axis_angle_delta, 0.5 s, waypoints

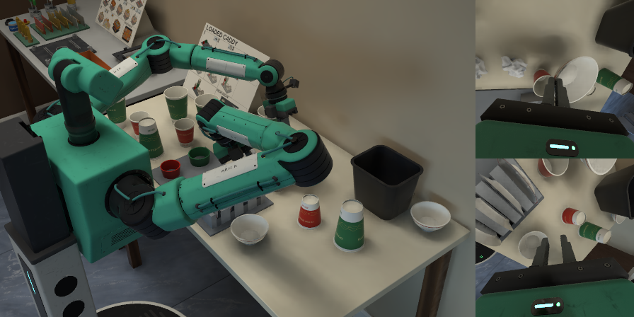R 437 -201 204, 37 -26 -89, 74 -50 46, 23. L 662 -114 171, 0 -35 -94, -5 -93 35, 3. Camera -394 -1207 1191, 50 64 -59, 77 -64 -5

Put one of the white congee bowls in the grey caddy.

right position: 8.7 -11.4 -0.1; rotation: 0.50 -0.22 -0.84 45.9; gripper: 2.6
left position: -10.1 10.2 2.8; rotation: 0.03 0.06 -1.00 35.1; gripper: 0.0
